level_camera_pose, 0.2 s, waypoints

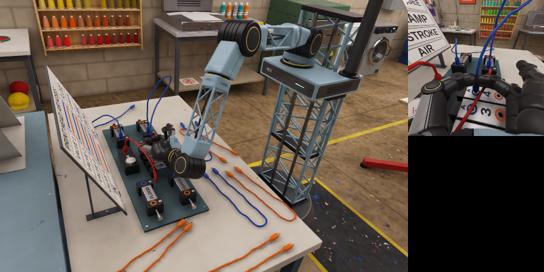R -165 651 966, -60 17 78, 79 2 61, 0, tips 0 -11 158, 30 94 176, 0 11 160, -30 94 176. Base. Camera 746, 4 54 84, 100 -8 0
R459663491440517578579502561000t500500500i500500500m500500500r500500500 B500500500

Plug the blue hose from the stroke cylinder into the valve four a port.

R459664491440517578579501561000t500509495i500499500m500486492
